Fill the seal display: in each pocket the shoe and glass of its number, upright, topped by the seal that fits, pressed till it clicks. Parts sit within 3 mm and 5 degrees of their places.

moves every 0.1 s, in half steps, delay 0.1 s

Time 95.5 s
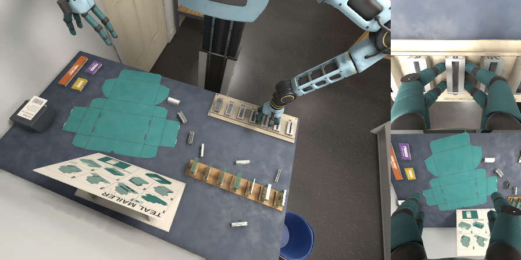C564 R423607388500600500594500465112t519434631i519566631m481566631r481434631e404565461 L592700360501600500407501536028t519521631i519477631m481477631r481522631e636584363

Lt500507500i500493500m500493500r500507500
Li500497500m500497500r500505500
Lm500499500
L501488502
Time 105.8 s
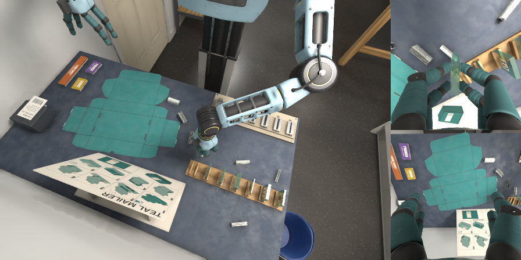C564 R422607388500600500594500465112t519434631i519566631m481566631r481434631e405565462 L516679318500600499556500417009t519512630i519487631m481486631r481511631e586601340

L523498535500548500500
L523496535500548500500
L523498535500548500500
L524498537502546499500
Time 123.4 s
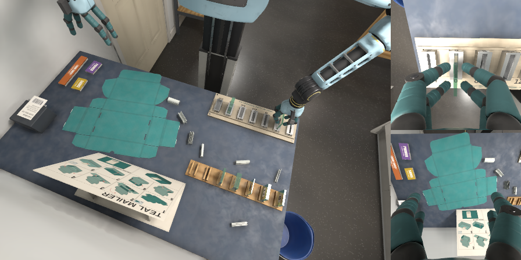C564 R423607388500600500594500465112t519434631i519566631m481566631r481434631e404565461 L606689355502600500406502535017t519517630i519484631m481483631r481516631e645572375

L498456492499500503500t500505500i500495500m500495500r500505500
L492454477
L482466453500500504500
L472478424
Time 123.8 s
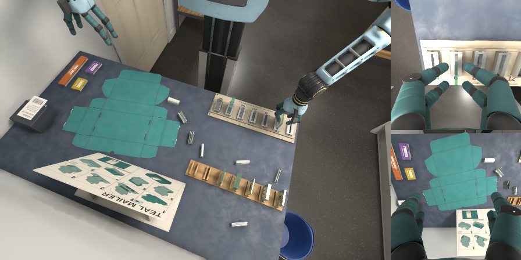C564 R423607388500600500594500465112t519434631i519566631m481566631r481434631e404565461 L605682353501600500406501535025t519521631i519480631m481480631r481520631e646569380

L463488399
L457492384
L454494376
L453492375
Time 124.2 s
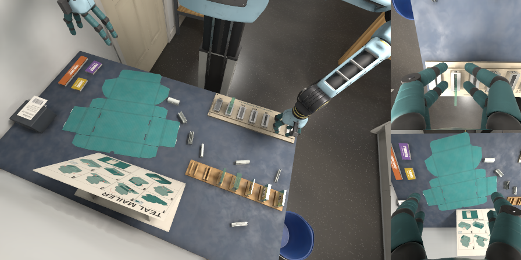C564 R423607388500600500594500465112t519434631i519566631m481566631r481434631e404565461 L599680335500600501406500535027t519522631i519479631m481478631r481521631e643572372

L453492377
L453490377
L453492377
L454492376
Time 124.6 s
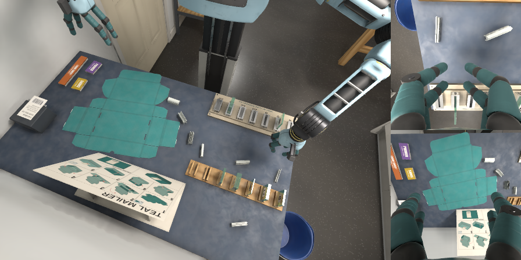C564 R423607388500600500594500465112t519434631i519566631m481566631r481434631e404565461 L591679314500600501406499534027t519522631i519479631m481478631r481521631e635577358

L454492376497502499500e420520428
L454492376
L455492378
L459494388
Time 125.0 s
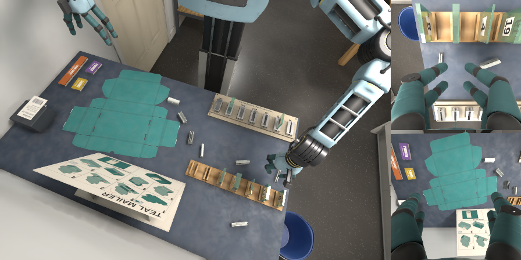C564 R423607388500600500594500465112t519434631i519566631m481566631r481434631e405565462 L582678292500600501406499535027t519522631i519479631m481478631r481521631e621581346

L467500411
L476512438
L489518465
hold
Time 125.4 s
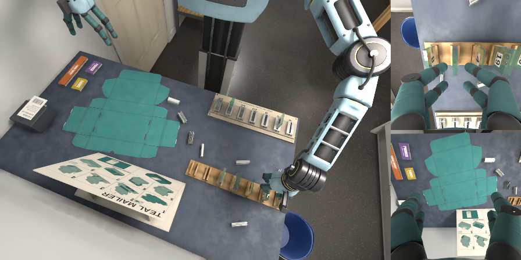C564 R423607388500600500594500465112t519434631i519566631m481566631r481434631e405565462 L576678277499600501406499535027t519522631i519479631m481478631r481521631e606586338

L502506496
hold
hold
hold
